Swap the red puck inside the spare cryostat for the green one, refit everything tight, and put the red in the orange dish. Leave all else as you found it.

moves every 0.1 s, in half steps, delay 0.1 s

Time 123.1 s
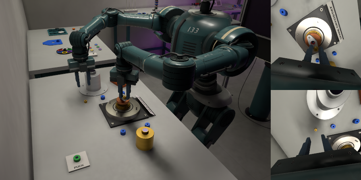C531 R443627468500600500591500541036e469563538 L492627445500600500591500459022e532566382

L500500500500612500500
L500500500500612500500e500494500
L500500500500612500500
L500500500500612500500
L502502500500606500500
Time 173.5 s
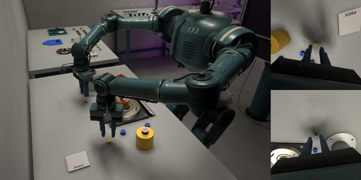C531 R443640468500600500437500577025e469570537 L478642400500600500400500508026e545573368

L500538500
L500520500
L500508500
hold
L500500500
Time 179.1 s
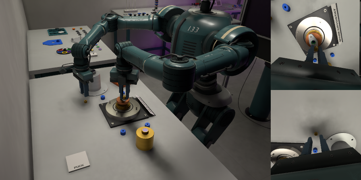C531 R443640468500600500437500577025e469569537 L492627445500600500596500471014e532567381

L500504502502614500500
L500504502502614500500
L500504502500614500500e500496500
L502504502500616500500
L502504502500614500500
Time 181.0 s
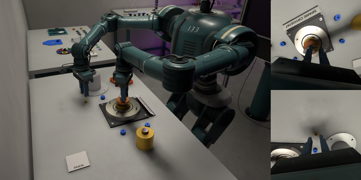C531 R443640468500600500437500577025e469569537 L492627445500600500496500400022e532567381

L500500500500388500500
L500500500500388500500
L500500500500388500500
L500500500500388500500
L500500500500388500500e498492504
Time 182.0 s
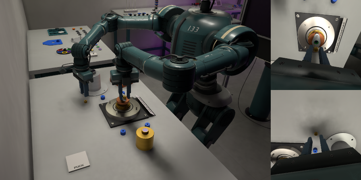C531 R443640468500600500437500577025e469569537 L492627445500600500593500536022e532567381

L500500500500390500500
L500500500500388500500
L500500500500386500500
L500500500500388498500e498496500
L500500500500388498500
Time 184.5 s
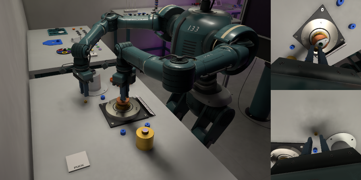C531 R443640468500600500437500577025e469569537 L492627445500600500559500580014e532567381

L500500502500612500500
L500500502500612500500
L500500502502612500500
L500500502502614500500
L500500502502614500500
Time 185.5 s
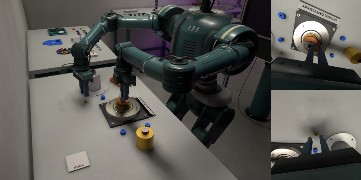C531 R443640467500600500437500577025e469569537 L492627445500600500542500409014e532568381

L500500500500614500500
L500500500500604500500
L500500500500566500500
L500500500500524500500
hold
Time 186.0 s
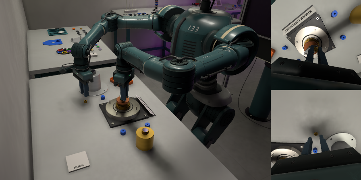C531 R443640468500600500437500577025e469569537 L492627445500600500462500407014e532568381

hold
L500500500500498500510
L500500500500488500508e498494500
L500500500500450500500
L500500500500410500500
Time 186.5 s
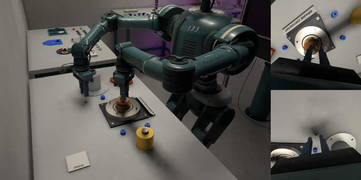C531 R443640468500600500437500577025e469569537 L492627445500600500469500405022e532567381

L500500500500392500500
L500500500500390500500
L500500500500388500500e498496500
L500500500500388500500
L500500500500388500500
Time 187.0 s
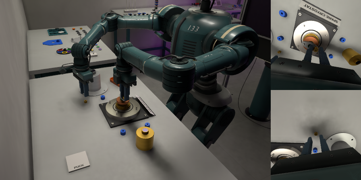C531 R443640468500600500437500577025e469569537 L492627445500600500564500423022e532567381

L500500500500388500500
L500500500500388500500
Re500500502 L500500500500388500500e500496500
L500500500500390500500
L500500500500388500500
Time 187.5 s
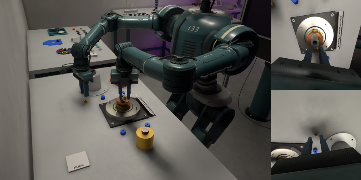C531 R443640468500600500437500577025e469569537 L492628445500600500599500516022e532567381

L500500500500388500500
L500500500500388500500
L500500500500388500500
L500500500500386498500
L500500500500388498500e498496500
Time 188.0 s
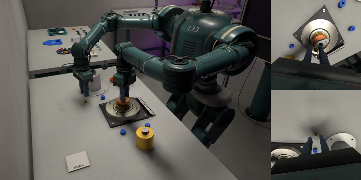C531 R443640468500600500437500577025e469569537 L492627445500600500536500593022e532568381

L500500500498388500500
L500500500498390500500
L500500500500390500500
L500500500500388500500
Re500500502 L500500500500388500500e498494502
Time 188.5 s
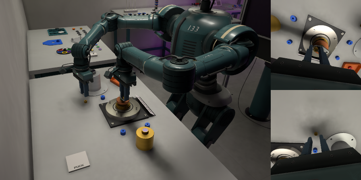C531 R443640468500600500437500577025e469568537 L492627445500600500438500578022e532567381

L500500500500388500500
L500500500500396500500
L500500500500436498500
L500500500500488498478
L500500500500546500500
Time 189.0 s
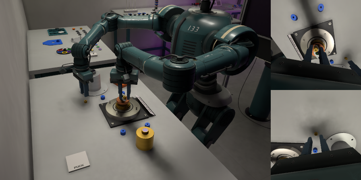C531 R443640468500600500437500577025e469568537 L492627445500600500401500512016e532567381

L500500500500588500500
L500500500500608500500
L500500500500612500500
L500500500500612500500
L500500500502612500500
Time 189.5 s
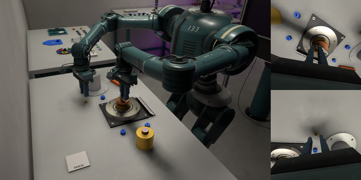C531 R443640468500600500437500577025e469568537 L492627445500600500451501587014e532567382

L500500500502612500500
L500500500502612500500
L500500500500612502500
L500500500502612502500
L500500500502610500500
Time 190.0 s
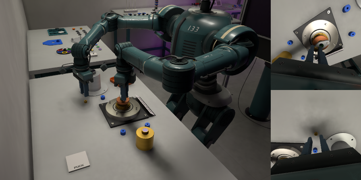C531 R443640468500600500437500577025e469568537 L492628445500600500550500587014e532568381

L500500500500614500500e498494500
L500500500500614500500
L500500500500612500500
L500500500500612500500
L500500500500612500500
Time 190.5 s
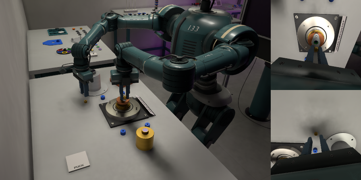C531 R443640468500600500437500577025e469568537 L492628445500600500599500510014e532567381

L500500500502612500500
L500500500502612500500
L500500500500612500500
L500500500500612500500
L500500500500612500500
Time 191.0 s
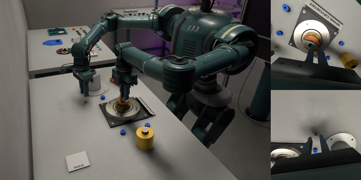C531 R443640468500600500437500577025e469568537 L492628445500600500559500419014e532567381

L500500500500612500500
L500500500500612500500
L500500500500604500500
L500500500500568500500
L500500500500526500500
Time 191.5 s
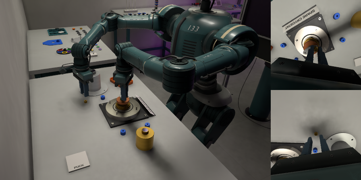C531 R443640468500600500437500577025e469568537 L492628445500600500463500407014e532568381

hold
hold
L500500500500498500510
L500500500500488500508
L500500500500450500500
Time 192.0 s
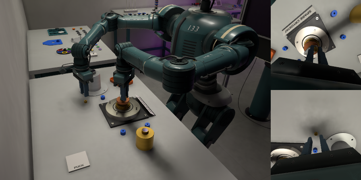C531 R443640468500600500437500577025e469568537 L492628445500600500463500407019e532568381

L500500500500410500500e498496500
L500500500500392500500
L500500500500388500500
L500500500500388500500
L500500500500388500500
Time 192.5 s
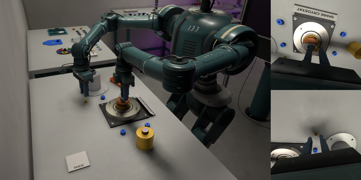C531 R443640468500600500437500577025e469568537 L492628445500600500546500411022e532567381

L500500500500388500500e498496500
L500500500500388500500
L500500500500388500500
L500500500500390500500
L500500500500388500500
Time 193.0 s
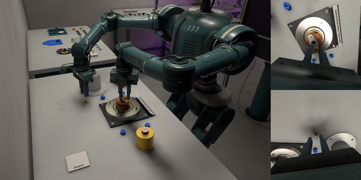C531 R443640468500600500437500577025e469568537 L492628445500600500600500495022e532567381

L500500500500388500500e498496500
L500500500500388500500
L500500500500390500500
L500502500500390500500
L500500500500388500500
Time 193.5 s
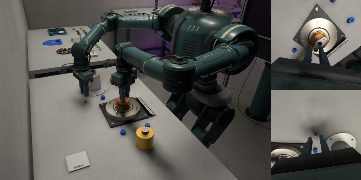C531 R443640468500600500437500577025e469568537 L492628445500600500555500584022e532567381

L500500500500388498500
Re500500502 L500500500500388498500e498494502
L500500500498388500500
L498500500498388500500
L500500500500388500500
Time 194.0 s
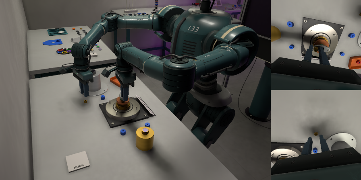C531 R444640468500600500437500577025e469568537 L492628445500600500455500589022e532567381

L500500500500388500500
L500500500500388500500
L500500500500394500500
L500500500500436500500
L500500500500486500478
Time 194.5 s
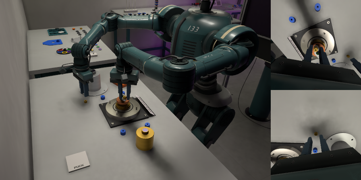C531 R443640468500600500437500577025e469568537 L492628445500600500401500510022e532568381

L500500500500544500500
L500500500500588500500
Re500500502 L500500500500606500500e498492502
L500500500500608500500
L500500500500610500500
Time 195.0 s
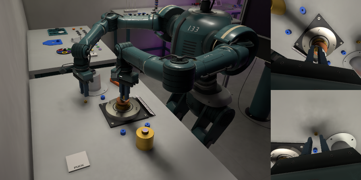C531 R444640468500600500437500577025e469568537 L492628445500600500432500573013e532567381

L500500500500610500500
L500500500500608500500
L500500500500610500500
L500500500500610500500
L500500500500610500500
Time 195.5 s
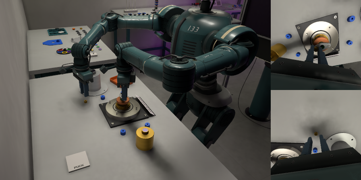C531 R443640468500600500437500577025e469568537 L492628445500600500517500598013e532567381

L500500500500610500500
L500500500500610500500
L500500502500610500500
L500500502500602500500
L500500502500564500500
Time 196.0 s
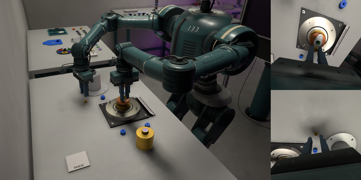C531 R443640467500600500437500577025e469568537 L492628445500600500593501537013e532567381

L500500502500524498500
hold
hold
R500514500
R500528500
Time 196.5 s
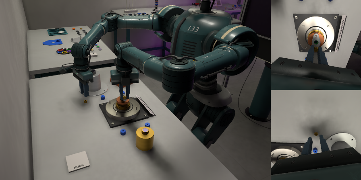C531 R443641467500600500437500577025e469569536 L492628445500600500598500519013e532568382

R500544500
R498548500
R500538502
R500520502
R500508500
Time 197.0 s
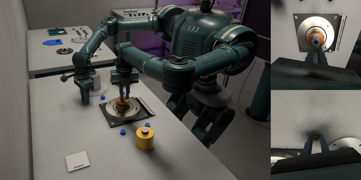C531 R444650468500600500437500577025e469574535 L492628445500600500598500519013e532568382

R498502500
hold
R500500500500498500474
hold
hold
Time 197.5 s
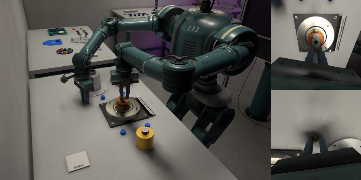C531 R443651467500600500436500577016e469574535 L492628445500600500598500519013e532568382

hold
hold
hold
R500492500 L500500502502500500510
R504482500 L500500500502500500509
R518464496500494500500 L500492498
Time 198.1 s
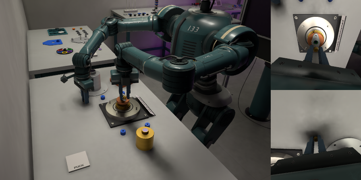C531 R444650467500600500436500577013e469574535 L492628445500600500598500518023e532568381

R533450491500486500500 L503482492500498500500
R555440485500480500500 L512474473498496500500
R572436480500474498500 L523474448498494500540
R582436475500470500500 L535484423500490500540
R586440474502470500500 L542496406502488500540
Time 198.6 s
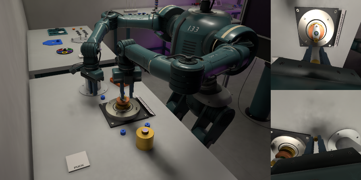C531 R457635464500600500424500565014e469567537 L495622437500600500598500522029e536565377

R588446474502472498500 L545506398500488498540
R590450474500470498500 L547510397500488498540
R586468476500472500500 L547514397500488500538
R580486477500474500500 L545516400498486500500
R561506483500480500500 L542518406498488498500
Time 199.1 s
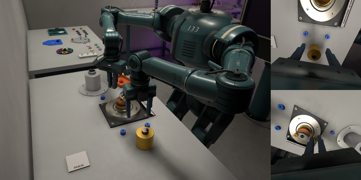C531 R483623456500600500408500540013e469560530 L509625407500600500594500535079e566567357

R537518489500488498500 L535516419500490498500
R518520494 L525512444500492500500
R506514497500498500500 L515506465
R502508500 L507502485
L502500496
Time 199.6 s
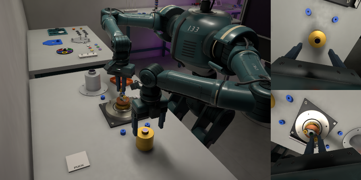C531 R488626454500600500406500534013e469561527 L515628393500600500592500540090e579568353

hold
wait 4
R498504500
R498510500
R498512500
R500510500500508500500
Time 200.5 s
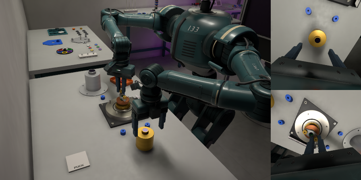C531 R488628455500600500406500534013e469562527 L515628393500600500592500540090e579568353

R500506500500546500500
R500504500500588500500
R500504500500610498500
R500504500500612498500
R500504500500614500500
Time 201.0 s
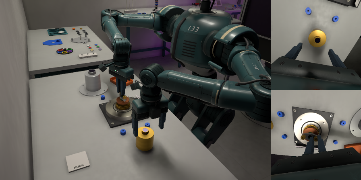C531 R488628455500600500437500577013e469563527 L515628393500600500592500540090e579568353

R500504500500614500500e500496500
R500504500498612500500
R500504498498614498500
R500504498498616498500
R500504498500614498500e500498500
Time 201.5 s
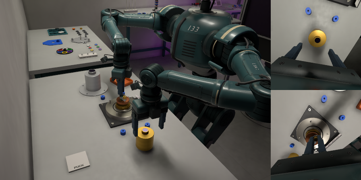C531 R488628455500600500536500593013e469562527 L515628393500600500592500540090e579568353

R500504498500612500500
R500504498500614500500
R500504498498612500500
R500504498498614500500e500494502
R500504498498614500500
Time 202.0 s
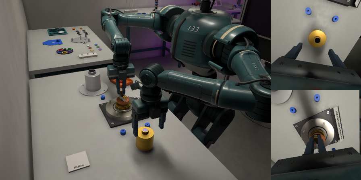C531 R488628455500600500599500516013e469562526 L515628393500600500592500540090e579568353

R500504498500614500500
R500504498500614498500
R500504498498614498500
R500504498498614500500
R500504498500614500500e500494500
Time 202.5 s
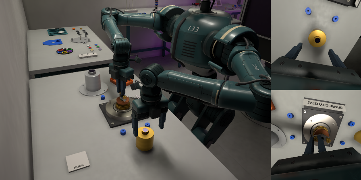C531 R488628455500600500563500423013e469561527 L515628393500600500592500540090e579568353

R500504498500614498500
R500504498500614498500
R500504498500612498500
R500504498500604500500
R500504498500568500500
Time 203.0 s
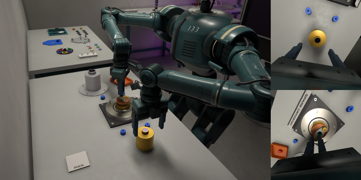C531 R488628455500600500456500410013e469560526 L515628393500600500592500540090e579568353

hold
hold
hold
R498504500500498500510
R498504500500488500509
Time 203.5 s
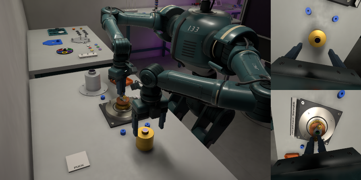C531 R488628455500600500439500421013e469560526 L515628393500600500592500540090e579568353

R498502500500452500500e500494502
R500500502498412500500
R500498500500392500500
R500500500500388500500
R500500500500388500500
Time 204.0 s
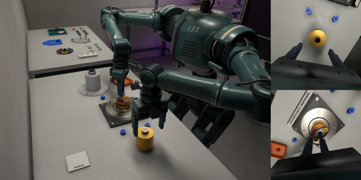C531 R488629455500600500499500400022e469560526 L515628393500600500592500540090e579568353

R500500500500386502500
R500500500500388502500
R502500500500386500500e500500500
R500500500500388500500
R500500500500388500500
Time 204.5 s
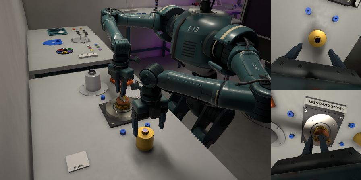C531 R488629455500600500581500441022e469561527 L515628393500600500592500540090e579568353

R500500500500390500500
R500500500500390502500
R500500500500388502500
R500500500500386500500e500494502
R500500500500388500500
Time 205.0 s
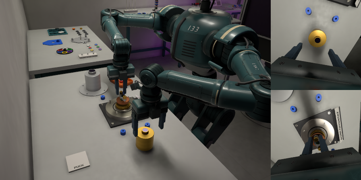C531 R488629455500600500592500540022e469562527 L515628393500600500592500540090e579568353

R500500500500388500500
R500500500500388500500
R498500500500388502500
R500500500500386502500
R502500500500388500500
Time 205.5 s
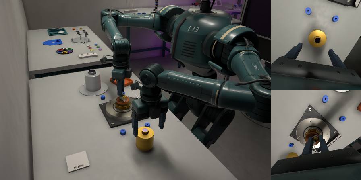C531 R488629455500600500512500599022e469562527 L515628393500600500592500540090e579568353

R500500500500386500500
R498500500500388500500e500498500
R500500500500390502500
R500500500500396502500
R502502500500436500500
